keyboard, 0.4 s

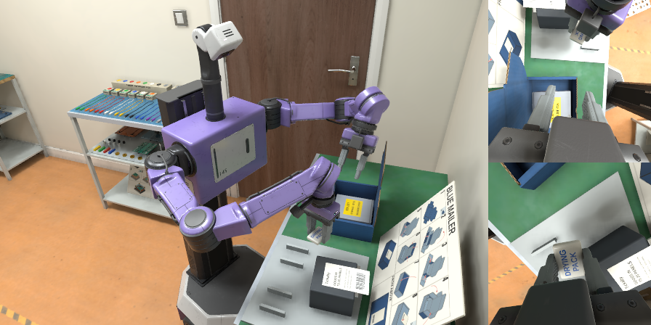R 164 747 742, 0 100 0, 71 0 -71, 39. L 269 624 869, -30 91 -30, -85 -11 51, 44. Base. Camera 1641, -4 55 84, 100 7 0

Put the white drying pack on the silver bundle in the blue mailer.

R> d1 w1 x5
